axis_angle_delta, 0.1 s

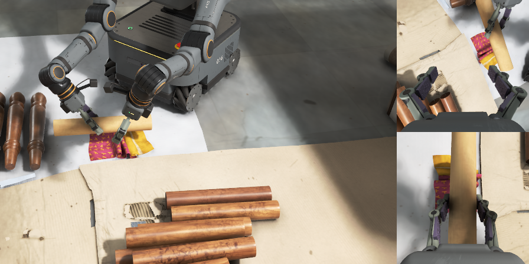R 533 33 94, -24 54 -81, 73 65 22, 55. L 635 222 240, 2 -44 -90, -94 -32 14, 106. Camera 1545 968 1182, -68 -37 -63, -51 86 6

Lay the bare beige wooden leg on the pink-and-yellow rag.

right position: -1.7 1.2 -3.8; rotation: 0.12 0.75 0.65 0.8; gripper: 4.5
left position: 0.0 0.0 0.0
